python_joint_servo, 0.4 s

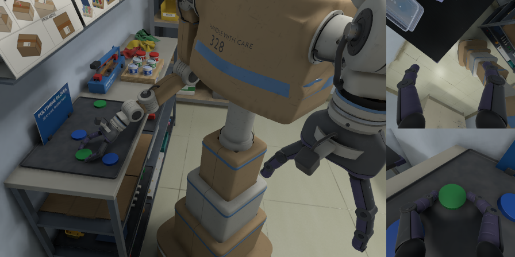R joints -8 3 1 82 1 -16 94, 461 -317 16, 85 -6 -53, -7 -100 0, 56, tips 0 -33 146, 0 40 146. L joints -19 147 18 107 -58 45 -130, 348 399 418, 0 0 -100, 0 -100 0, 126, tips 0 75 146, 0 -74 147. Torso joints 660. Base. Camera 638 462 722, -53 -58 -62, -77 63 6
right.servo_j([-0.132, 0.047, 0.019, 1.427, 0.023, -0.281, 1.640])
right.gripper.move(0.056)
right.move_thumb(0.000, -0.033, 0.146)
right.move_index(0.000, 0.040, 0.146)
left.servo_j([-0.334, 2.558, 0.314, 1.867, -1.008, 0.788, -2.266])
left.gripper.move(0.126)
left.move_thumb(0.000, 0.075, 0.146)
left.move_index(0.000, -0.074, 0.147)
torso.move(0.660)
base.move(0.000, 0.000, 0.000)

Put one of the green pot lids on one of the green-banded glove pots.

right.servo_j([-0.131, 0.048, 0.019, 1.423, 0.026, -0.284, 1.638])
right.gripper.move(0.036)
right.move_thumb(0.000, -0.008, 0.138)
right.move_index(0.000, 0.003, 0.137)
